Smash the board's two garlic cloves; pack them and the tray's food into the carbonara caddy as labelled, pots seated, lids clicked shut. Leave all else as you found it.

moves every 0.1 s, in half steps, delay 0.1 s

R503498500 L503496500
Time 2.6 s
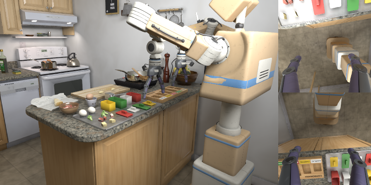C516 R564572568500600500429500430126t500426646i500574647e611485591 L519573505500600500571500570126t500575646i500426647e502484459

B500500502
B501499507
L504498498 B503498515
B505497524
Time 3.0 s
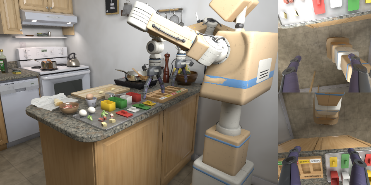C516 R563572567500600500430500428126t500426646i500574647e609485591 L518573504500600500570500572126t500575646i500426647e502484457

B507496532
B508495539
B509495546
B510494553
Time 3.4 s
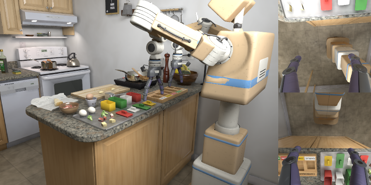C516 R555572564500600500438500421126t500426646i500574647e598485593 L518573496500600500561500579126t500575646i500426647e507484448

B512494559
B513493564
B514492570
B515491575
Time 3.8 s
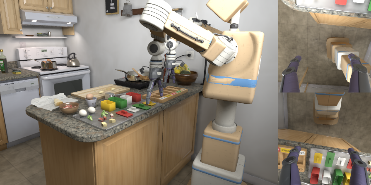C516 R545572558500600500451500413126t500426646i500574647e586485593 L519573485500600500548500588126t500575646i500426647e514484437

B516491578
B517491581
B517491586
B517491586
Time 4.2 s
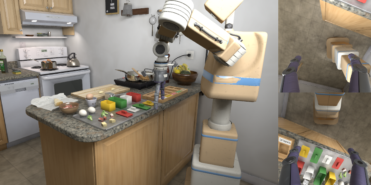C516 R530572544500600500476500403126t500426646i500574647e558485588 L524573467500600500524500597126t500575646i500426647e534484418

B518491586
B518491588
B518490589
B517490586
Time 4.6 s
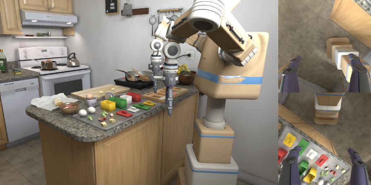C516 R521572530500600500498500400126t500426646i500574647e541485580 L532573454500600500502500600126t500575646i500426647e550484409

B517491584
B516492580
B516492577
B515492574
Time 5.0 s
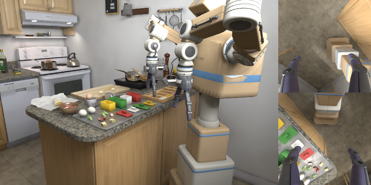C516 R514572511500600500524500403126t500426646i500574647e518485562 L546573440500600500475500597126t500575646i500426647e577484401

B514492569
B513492564
B512493559
B510494552
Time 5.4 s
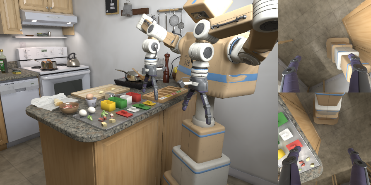C516 R513572497500600500542500409126t500426646i500574647e507485548 L557573433500600500458500591126t500575646i500426647e595484401

B509495545
B508496539
B506497531
B504497524
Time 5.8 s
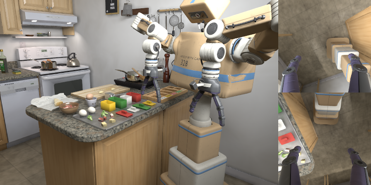C516 R513572487500600500552500415126t500426646i500574647e502485538 L564573429500600500447500585126t500575646i500426647e606484402

B503498515
B502499507
hold
hold
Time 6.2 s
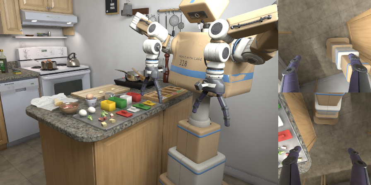C516 R514572485500600500555500416126t500426646i500574647e500485536 L566573429500600500445500584126t500575646i500426647e609484403

hold
hold
R501490503e495508497 L501490503e496514491
R501474503e487510494 L500474504e496524481
R501460503e485502493 L500458504e492522479
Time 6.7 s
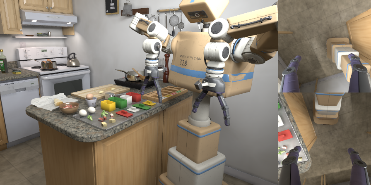C516 R514570485500600500555500416126t500426646i500574647e499486536 L566571429500600500445500584126t500575646i500426647e608486401

R500450504e490490494 L501448503e492500486
R501452506e496476495 L502450504e496476495
R501458506e500468496 L501458506e497466498
R501474506e500476496 L502474504e496476500
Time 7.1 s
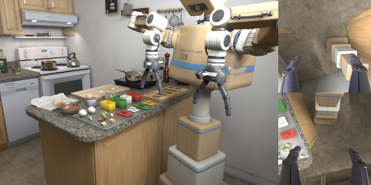C516 R514560485500600500555500416126t500426646i500574647e498482535 L566562429500600500445500584126t500575646i500426647e608482399

hold
hold
hold
hold
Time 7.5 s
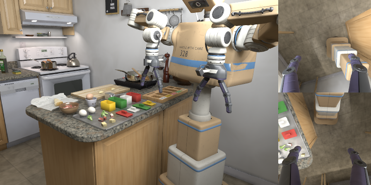C516 R513559485500600500555500416126t500426646i500574647e497481535 L566561428500600500445500584126t500575646i500426647e608481399

L501496506
E492500
E468500
E435501
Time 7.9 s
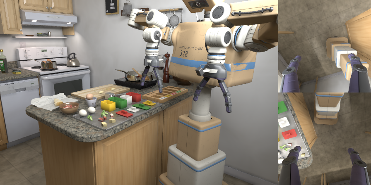C516 R514559485500600500555500416126t500426646i500574647e497481535 L566561429500600500445500584126t500575646i500426647e608481399

E402502
E382502
E380502
E396501
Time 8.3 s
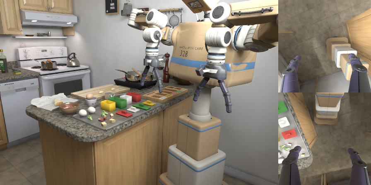C516 R513559485500600500555500416126t500426646i500574647e497481535 L566561429500600500445500584126t500575646i500426647e607481399

E428501
hold
hold
hold
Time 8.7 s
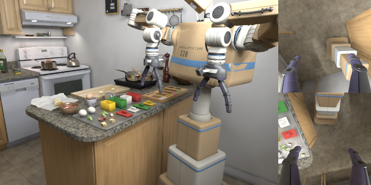C516 R513559485500600500555500416126t500426646i500574647e497481535 L566561429500600500445500584126t500575646i500426647e608481399

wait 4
R503498504
R505502505499500494500
R507510507498500488500
R510518513497500480500
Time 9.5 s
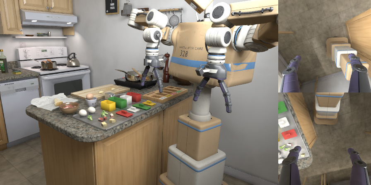C516 R514560486503600500555499416126t500426646i500574647e496482536 L566561429500600500445500584126t500575646i500426647e608481399

R514524514496500472500
R517528518494500464500
R520532521491500459500
R520536527489502455500
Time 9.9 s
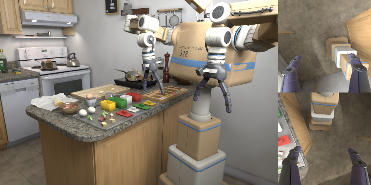C516 R517565488523597497553485417126t500426646i500574647e487491543 L566561429500600500445500584126t500575646i500426647e608481399

R521538533488504449500
R518538538483506446500
R517536542479510445500
R512536551477516447500
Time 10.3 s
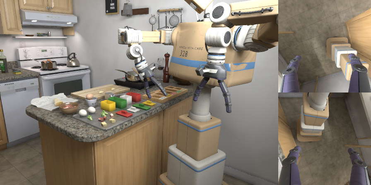C516 R522573494556582486540459418126t500426646i500574647e478510560 L566561429500600500445500584126t500575646i500426647e608481399

R506536562476520449500
R499538573472524454500
R493536584471528458500
R489534599474530464500
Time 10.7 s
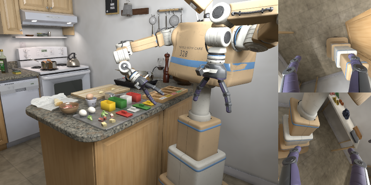C516 R523581506576554463509435424126t500426646i500574647e478528590 L566561429500600500445500584126t500575646i500426647e608481399

R487532611476532473500
R487530625477536481500
R489522635480536489500
R492512643486532498500
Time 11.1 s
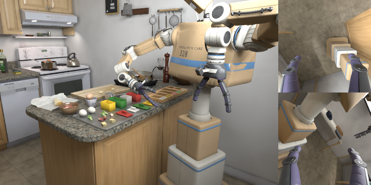C516 R520587529572532438480424438126t500426646i500574647e490530622 L566560429500600500445500584126t500575646i500426647e608481399

R496500644491528506500 L502498500
R501488648494524511500
R506476639498516514500
R505470633503510522500
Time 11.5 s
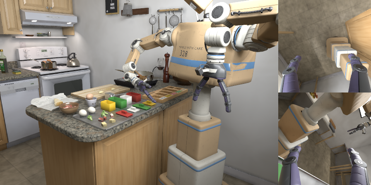C516 R519586559557531423473419448126t500426646i500574647e502512642 L566560429500600500445500584126t500575646i500426647e608481399

R490478629513504532500e530382526 Le498500500
R460498634526496549500e514380502
R426516647542486562500e503384481
R398520660554476570500e502394471
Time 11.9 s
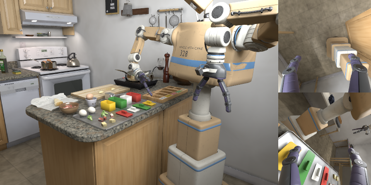C516 R513585587544554428495422438126t500426646i500574647e506487644 L566560429500600500445500584126t500575646i500426647e607481399

R386506662560468570500e496406462
R388484649556466562500e493416457
R395468630553464552500
R404456608549464543500
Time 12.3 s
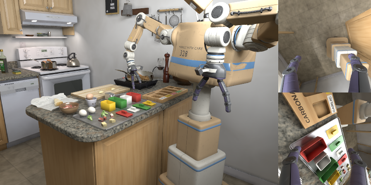C516 R489586620521591465541459419126t500426646i500574647e505469636 L566560429500600500445500584126t500575646i500426647e607481399

R417452588542468534500
R433456565534474525500
R451464546525480518500e491474467
R470474525516486512500e492484475
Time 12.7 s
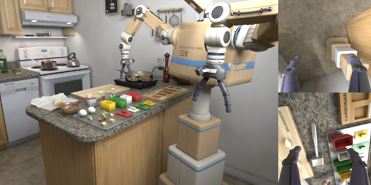C516 R472577637504600494564493424126t500426646i500574647e504461629 L566560429500600500445500584126t500575646i500426647e607481399

R486484512509494507500
hold
hold
R504498499
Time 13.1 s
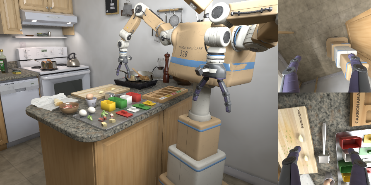C516 R469575640500600500568500427126t500426646i500574647e504460627 L566560429500600500445500584126t500575646i500426647e608481399

hold
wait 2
R506494497
hold
R506494499
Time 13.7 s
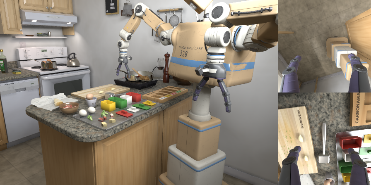C516 R469575640500600500568500426126t500426646i500574647e504460627 L566560429500600500445500584126t500575646i500426647e608481399

hold
hold
R502516500500498500500t500504500i500495500
R502536502t500512500i500488500
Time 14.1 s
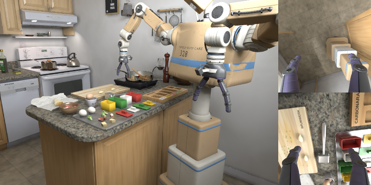C516 R469575640500600500568500426126t500426646i500574647e504460627 L566560429500600500445500584126t500575646i500426647e608481399

R503550504500498500500t500512500
R501552504500496502500t500510500i500489500
R500550502t500507500i500489500
R502550502t500505500i500489500
